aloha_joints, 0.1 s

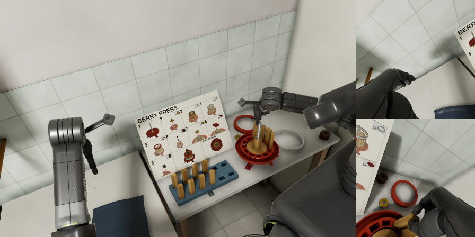R joints 55 52 -52 113 34 -102 80, 488 -305 159, 0 0 -100, 79 -61 1, 0, tips 16 36 124, 17 57 126, 6 45 63, -10 43 56, -22 42 50. L joints 78 57 -44 87 65 -90 19, 551 391 338, 0 0 -100, -100 0 0, 96, tips 15 12 123, 21 -106 124, 4 -106 125, -13 -107 122, -28 -104 102. Torso joints 317. Base. Camera -66 387 883, 69 -37 -62, -54 -83 -10
[1.361, 0.987, -0.760, 1.515, 1.132, -1.568, 0.340, 1.00, 0.015, 0.012, 0.123, 0.021, -0.106, 0.124, 0.004, -0.106, 0.125, -0.013, -0.107, 0.122, -0.028, -0.104, 0.102, 0.958, 0.901, -0.902, 1.977, 0.599, -1.783, 1.399, 0.00, 0.016, 0.036, 0.124, 0.017, 0.057, 0.126, 0.006, 0.045, 0.063, -0.010, 0.043, 0.056, -0.022, 0.042, 0.050, 0.317, 0.000, 0.000, 0.000]

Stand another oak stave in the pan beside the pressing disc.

[1.361, 0.987, -0.760, 1.514, 1.132, -1.568, 0.339, 1.00, 0.015, 0.012, 0.123, 0.021, -0.106, 0.124, 0.004, -0.106, 0.125, -0.013, -0.107, 0.122, -0.028, -0.104, 0.102, 0.963, 0.891, -0.905, 1.967, 0.596, -1.798, 1.404, 0.00, 0.018, 0.051, 0.119, 0.019, 0.042, 0.120, 0.006, 0.044, 0.063, -0.010, 0.044, 0.055, -0.022, 0.042, 0.050, 0.317, 0.000, 0.000, 0.000]
